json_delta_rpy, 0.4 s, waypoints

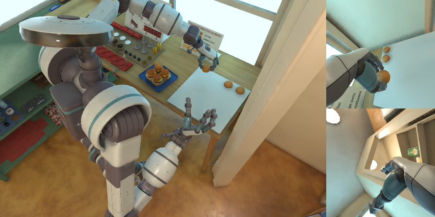R 326 -287 1249, 48 34 81, -7 -90 42, 119, tips 21 -14 152, 30 130 154, 6 130 154. L 740 18 970, 1 0 -100, -63 78 -1, 43, tips 21 -26 153, 34 -89 155, 9 -89 155. Base. Camera -79 -601 1998, 32 45 -83, 77 -64 -5

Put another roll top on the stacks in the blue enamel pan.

{"right": {"position": {"x": -1.0, "y": -0.8, "z": -0.6}, "rotation": {"roll": 0.1, "pitch": -0.7, "yaw": -0.1}, "thumb": {"thumb_x": -0.1, "thumb_y": 0.1, "thumb_z": 0.0}, "index": {"index_x": 0.1, "index_y": -0.1, "index_z": 0.0}, "middle": {"middle_x": -0.1, "middle_y": -0.1, "middle_z": 0.0}}, "left": {"position": {"x": -70.7, "y": 74.7, "z": -0.1}, "rotation": {"roll": -0.3, "pitch": 0.5, "yaw": -22.4}, "grip": 0.35, "thumb": {"thumb_x": 0.0, "thumb_y": -0.4, "thumb_z": -0.5}, "index": {"index_x": -0.1, "index_y": 0.2, "index_z": -0.1}, "middle": {"middle_x": 0.0, "middle_y": 0.6, "middle_z": -0.1}}, "base": {"forward": -0.5, "left": 0.0, "turn_left": 0.0}}
